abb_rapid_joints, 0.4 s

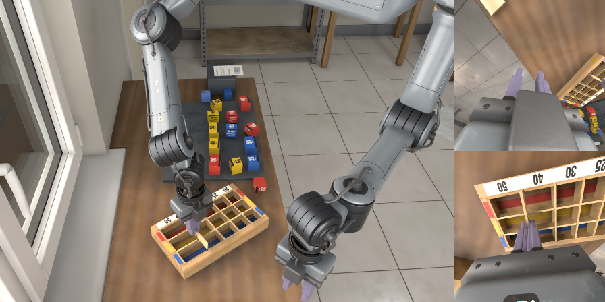R joints 47 19 -93 65 -54 -28 52, 407 -118 68, 0 0 -100, -97 24 0, 3. L joints 5 -2 1 92 -21 -97 20, 460 213 204, 0 0 -100, 0 -100 0, 30. Torso joints 623. Base. Camera 895 374 946, -59 -46 -66, -63 78 1
T_ROB_R: MoveAbsJ [46.8,18.9,-93.5,64.5,-54.1,-28.2,51.7], vmax, fine, tool0;
T_ROB_R: g_MoveTo 3.1;
T_ROB_L: MoveAbsJ [5.3,-2.3,1.4,91.5,-21.0,-97.1,19.8], vmax, fine, tool0;
T_ROB_L: g_MoveTo 30.3;
Set_torso [622.6];
Set_base [0.0,0.0,0.0];

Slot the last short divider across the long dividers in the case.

T_ROB_R: MoveAbsJ [45.7,17.0,-94.2,60.0,-51.6,-26.9,49.2], vmax, fine, tool0;
T_ROB_R: g_MoveTo 0.1;
Set_base [0.0,-0.2,0.0];
